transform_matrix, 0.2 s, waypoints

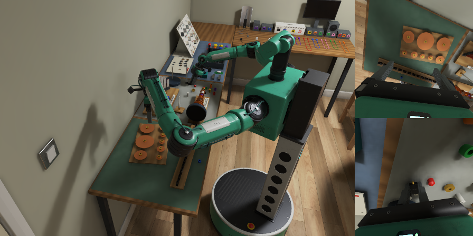R 744 -300 15, 21 31 -93, -84 54 0, 21. L 498 456 284, 0 0 -100, 55 -84 0, 110. Base. Camera -252 1263 1116, 46 -63 -62, -80 -59 1
right matrix: -0.501 -0.841 0.206 0.744 -0.780 0.541 0.315 -0.300 -0.376 -0.003 -0.927 0.015; gripper: 0.021
left matrix: 0.836 0.549 -0.002 0.498 0.549 -0.836 -0.001 0.456 -0.002 0.000 -1.000 0.284; gripper: 0.110
base: 0.000 0.000 0.000

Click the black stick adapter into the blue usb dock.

right matrix: -0.501 -0.841 0.206 0.736 -0.780 0.541 0.314 -0.313 -0.375 -0.003 -0.927 0.015; gripper: 0.000
left matrix: 0.836 0.549 -0.002 0.499 0.549 -0.836 -0.001 0.457 -0.002 0.000 -1.000 0.284
